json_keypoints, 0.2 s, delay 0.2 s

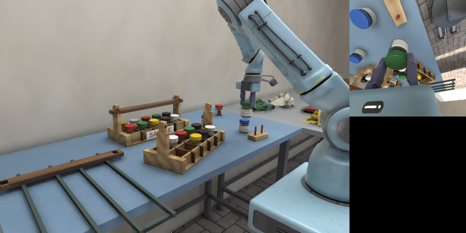R 442 -190 166, 0 0 -100, -95 30 0, 44. Base. Camera -93 696 383, 72 -64 -26, -67 -75 0
{"arm": {"points": [442.1, -189.8, 286.0, 472.3, -199.7, 166.0, 411.4, -180.6, 166.0]}, "base": [0.0, 0.0, 0.000]}

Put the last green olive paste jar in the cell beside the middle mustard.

{"arm": {"points": [459.7, -83.8, 294.5, 485.9, -78.2, 174.4, 432.8, -89.1, 174.5]}}
